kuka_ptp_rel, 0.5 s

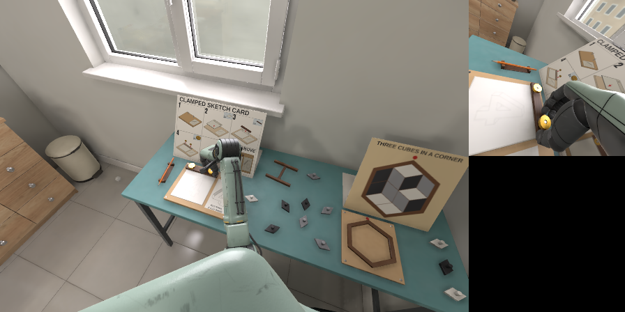R joints -76 25 98 15 -89 -22, 167 613 804, 1 0 -100, -20 98 -1, 34, tips 19 30 149, 31 83 150, 9 83 150, -13 48 79. Torso joints 521. Base. Head 68 48. Camera 59 73 1500, 25 62 -74, 93 -37 0

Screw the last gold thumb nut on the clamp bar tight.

PTP_REL {A1 4.43, A2 11.35, A3 -20.01, A4 19.85, A5 -12.86, A6 -41.51}
GRIP(25.4)
SET_thumb({thumb_x 0.3, thumb_y 4.6, thumb_z 0.0})
SET_index({index_x 0.0, index_y -3.9, index_z 0.0})
SET_middle({middle_x 0.0, middle_y -5.9, middle_z 0.0})
